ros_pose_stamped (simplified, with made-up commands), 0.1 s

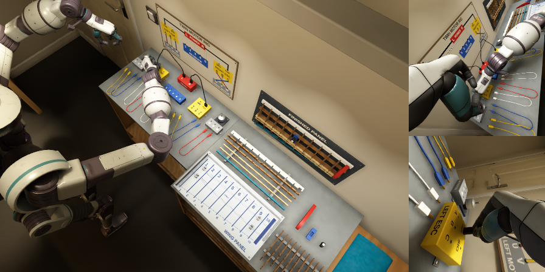R 895 202 57, 74 17 -65, -2 97 24, 0, tips 19 52 152, 25 65 155, 9 55 80. L 690 262 337, 0 0 -100, -71 71 0, 7, tips 24 -38 133, 27 -78 135, 8 -54 93. Base. Camera 286 -821 1421, 30 31 -90, 70 -71 -1
right_pose: {position: {x: 0.8946, y: 0.2024, z: 0.0574}, orientation: {x: 0.040, y: 0.908, z: 0.112, w: 0.402}}
right_gripper: {position: 0.0000}
right_thumb: {thumb_x: 0.0194, thumb_y: 0.0522, thumb_z: 0.1522}
right_index: {index_x: 0.0250, index_y: 0.0647, index_z: 0.1551}
right_middle: {middle_x: 0.0088, middle_y: 0.0549, middle_z: 0.0797}
left_pose: {position: {x: 0.6897, y: 0.2622, z: 0.3366}, orientation: {x: 0.384, y: -0.923, z: 0.002, w: 0.000}}
left_gripper: {position: 0.0073}
left_thumb: {thumb_x: 0.0241, thumb_y: -0.0385, thumb_z: 0.1331}
left_index: {index_x: 0.0265, index_y: -0.0779, index_z: 0.1351}
left_middle: {middle_x: 0.0084, middle_y: -0.0544, middle_z: 0.0932}
base: {forward: 0.0000, left: 0.0000, turn_left: 0.000}

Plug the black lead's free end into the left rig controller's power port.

right_pose: {position: {x: 0.8959, y: 0.2029, z: 0.0536}, orientation: {x: 0.040, y: 0.909, z: 0.110, w: 0.399}}
right_thumb: {thumb_x: 0.0263, thumb_y: 0.0899, thumb_z: 0.1329}
right_index: {index_x: 0.0337, index_y: 0.0230, index_z: 0.1315}
right_middle: {middle_x: 0.0088, middle_y: 0.0555, middle_z: 0.0787}
left_pose: {position: {x: 0.6907, y: 0.2622, z: 0.3365}, orientation: {x: 0.384, y: -0.923, z: 0.002, w: 0.001}}
left_gripper: {position: 0.0074}
left_index: {index_x: 0.0266, index_y: -0.0784, index_z: 0.1354}
left_middle: {middle_x: 0.0089, middle_y: -0.0550, middle_z: 0.0928}
base: {forward: 0.0000, left: -0.0001, turn_left: 0.000}
